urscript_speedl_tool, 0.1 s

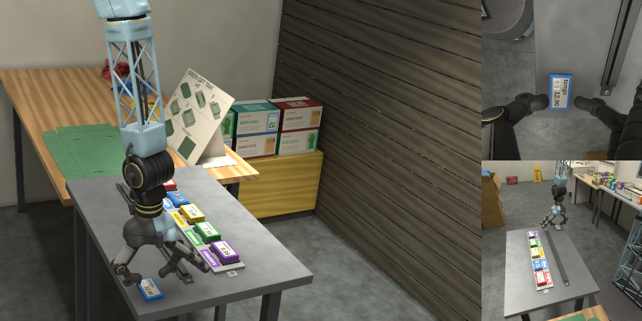R -130 812 1167, 5 100 3, 87 -5 48, 40, tips 0 -33 158, 30 125 157, 0 30 161, -30 124 157. Camera 846, 4 39 92, 100 -10 0

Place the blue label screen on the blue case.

speedl(in_tool([-0.003, -0.003, 0.016, 0.00, 0.00, 0.00]), a=5)
rq_move(188)
set_thumb([0.000, 0.000, 0.000])
set_index([0.000, 0.000, 0.000])
set_middle([0.000, 0.000, 0.000])
set_ring([0.000, 0.000, 0.000])
